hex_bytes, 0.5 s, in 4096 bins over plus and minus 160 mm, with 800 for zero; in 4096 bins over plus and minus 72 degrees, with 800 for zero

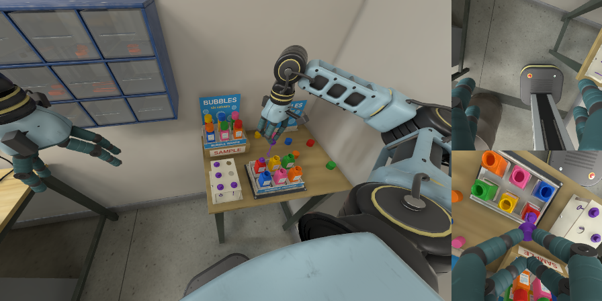R 148 354 371, -1 100 -1, -78 -1 -62, 8, tips 19 -11 131, 19 13 131, -19 6 130, -19 -6 130. L -306 261 181, 0 100 0, 89 0 46, 112, tips 19 66 131, 19 -66 131, -19 -66 131, -19 66 131. Base. Camera 577, 0 76 65, 100 0 0

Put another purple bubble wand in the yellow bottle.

86A6DF8D1800800800FFF8008008008008008008008008008008008008008047FF800800800000800800800800800800800800800800800800800800800
